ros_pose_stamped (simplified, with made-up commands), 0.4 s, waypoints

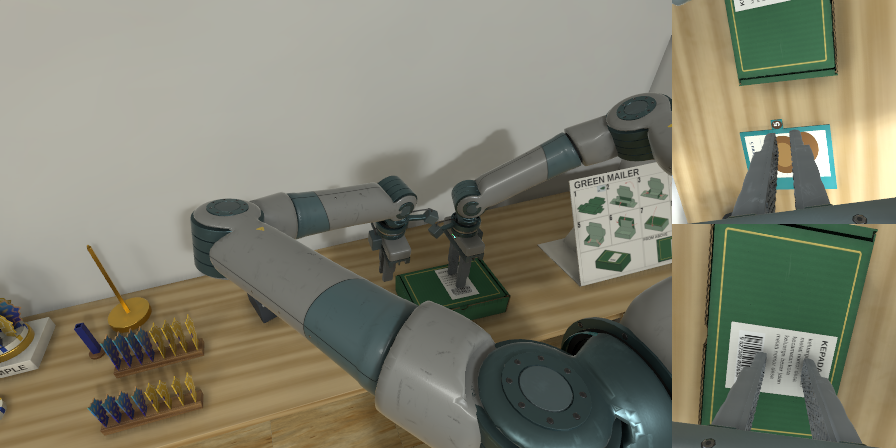R 632 -15 863, 3 0 -100, 100 0 3, 39. L 608 193 961, 21 0 -98, -98 -2 -21, 14. Base. Camera -53 408 1645, 79 -12 -60, -22 -97 -8
right_pose: {position: {x: 0.6320, y: -0.0151, z: 0.8628}, orientation: {x: 0.706, y: 0.708, z: 0.008, w: 0.011}}
right_gripper: {position: 0.0390}
left_pose: {position: {x: 0.6080, y: 0.1931, z: 0.9615}, orientation: {x: -0.710, y: 0.696, z: -0.074, w: 0.074}}
left_gripper: {position: 0.0141}
base: {forward: 0.0000, left: 0.0000, turn_left: 0.000}

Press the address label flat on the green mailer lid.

right_pose: {position: {x: 0.6316, y: -0.0146, z: 0.8558}, orientation: {x: 0.707, y: 0.706, z: 0.014, w: 0.017}}
left_pose: {position: {x: 0.6077, y: 0.1930, z: 0.9617}, orientation: {x: -0.710, y: 0.696, z: -0.074, w: 0.074}}
base: {forward: -0.0001, left: -0.0002, turn_left: 0.000}
